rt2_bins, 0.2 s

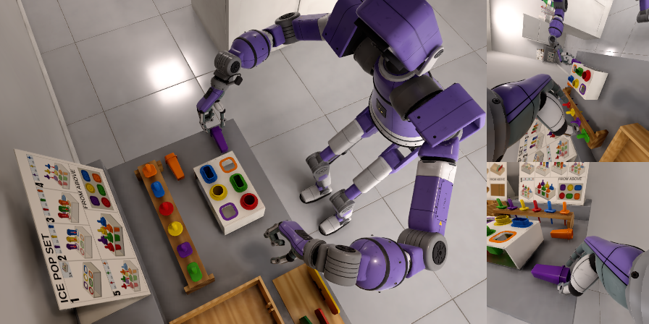R 515 -247 41, 1 54 -84, 100 -2 0, 25, tips 15 19 124, 15 75 125, 7 43 74, -10 40 66. L 581 248 242, 60 -15 -79, 24 97 0, 32, tips 15 -14 124, 15 -80 126, 7 -43 74, -10 -40 66. Base. Camera 788 426 1234, -23 -38 -90, -89 45 3

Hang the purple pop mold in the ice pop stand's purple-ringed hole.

0 128 128 121 128 128 128 183 128 128 128 128 128 128 128 128 128 128 128 128 128 128 128 128 128 128 169 128 128 128 128 128 128 128 128 128 128 128 128 128 128 128
